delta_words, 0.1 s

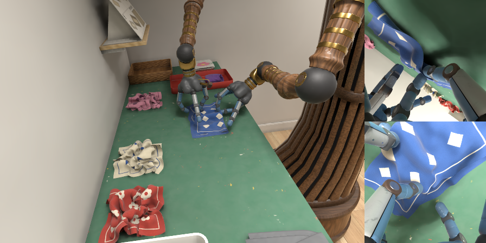R 7 591 1075, 8 100 1, -99 8 -8, 45, tips 0 -20 179, 146 0 157, 0 45 179, -146 0 157. L 125 607 1053, -76 64 -6, 64 77 5, 0, tips 0 8 177, 146 0 157, -1 -10 173, -146 0 157. Base. Camera 644, -5 52 85, 99 10 0

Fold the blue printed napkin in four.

R left 1 near 24 tipleft 1 open 1t500501500m500500500r500500501 L right 0 open 1t500494496i500500500m501508495r500500500 B500500500
